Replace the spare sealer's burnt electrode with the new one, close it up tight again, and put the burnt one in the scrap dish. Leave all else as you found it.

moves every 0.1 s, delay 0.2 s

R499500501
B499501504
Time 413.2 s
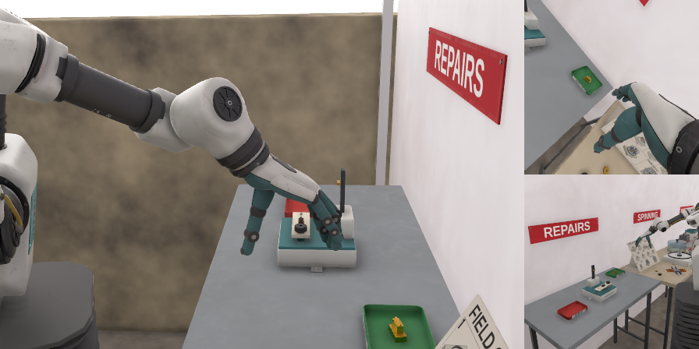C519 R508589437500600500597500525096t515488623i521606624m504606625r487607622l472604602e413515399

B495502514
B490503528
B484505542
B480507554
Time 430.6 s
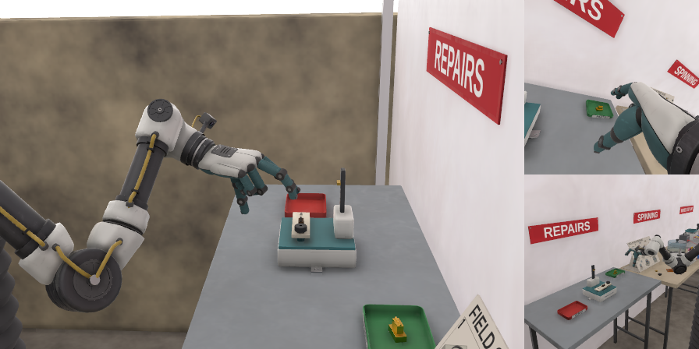C519 R503596503554584498573452452096t515488623i524605624m506606625r490540566l479539559e429610453

R519443498511501466500
R515437498511498464500
R509434500510496463500
R503431503509493462500
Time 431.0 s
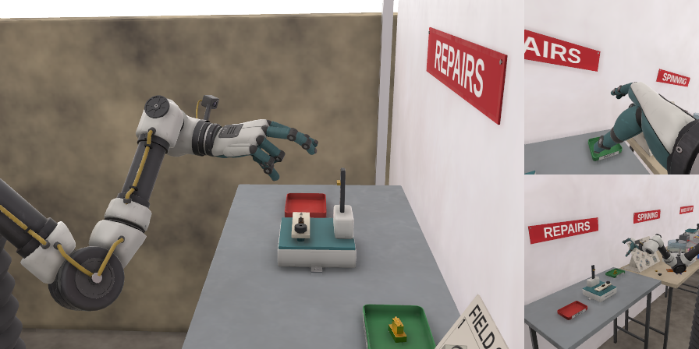C519 R513576502582556505549434442096t515488623i524605624m506606625r490540567l479539559e430609452

R495429506508491461500
R487430509505487460500
R479434513502485462500
R473440517498482464500
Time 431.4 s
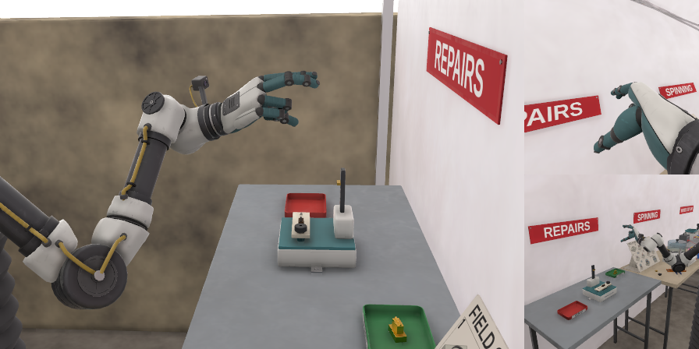C519 R516548503598511516519425436096t515488623i524605624m506606625r490540566l479539559e432608451

R468446521495480466500
R464455525491478468500
R462464529488477472500
R463475531484478477500
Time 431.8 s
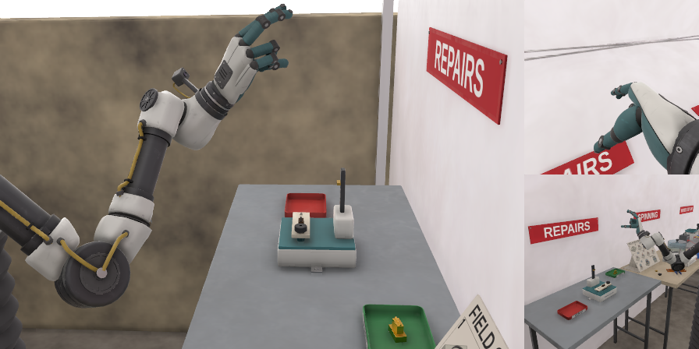C519 R507523510586467538496421439096t515488623i524605624m506606625r490540567l479539559e434606449

R466485532481479481500
R469494533478480485500
R474503532476482489500
R479510529475485494500e505497496
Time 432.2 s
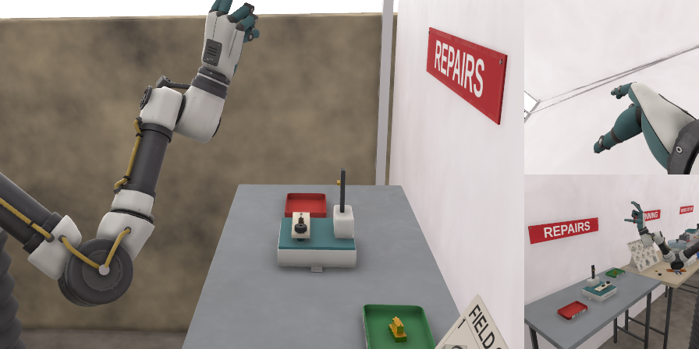C519 R493512523558454567485413453096t515488623i524605624m506606625r490540567l479539559e435605448

R485516526474487498500e504496496
R491520523473490501500
R496523518474494504500
R501525513476497507500
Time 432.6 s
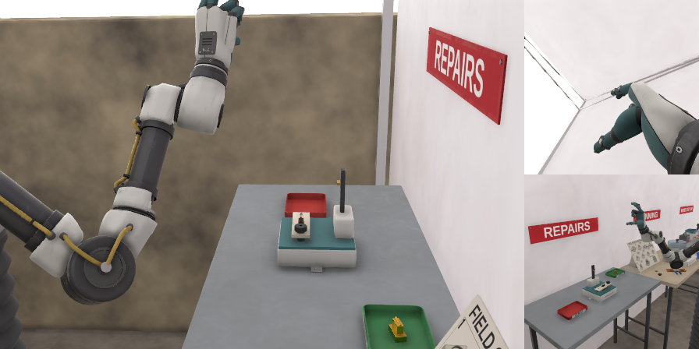C519 R484516535538475589484403479096t515488623i524605624m506606625r490540566l479539559e437603447

R505525509478499509500
R509525505479502511500
R511524501481504511500
R512522498484506511500
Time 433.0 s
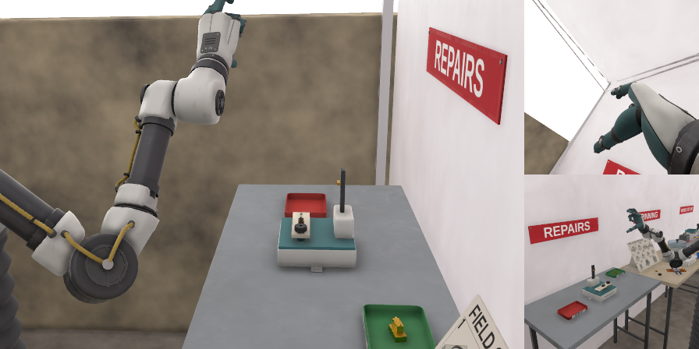C519 R485526541533507594493401510096t515488623i524605624m506606625r490540566l479539559e438602445

R512519497486506511500
R512517495488507510500
R510514494490507509500
R509512493493507508500
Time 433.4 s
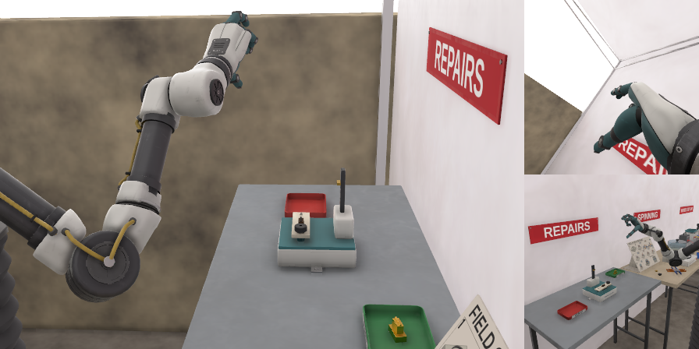C519 R490536540536532588508405531096t515488623i524605624m506606625r490540566l479539559e439601444

R507509494494506507500
R506507495496505505500
R504504497497503503500
R501503498
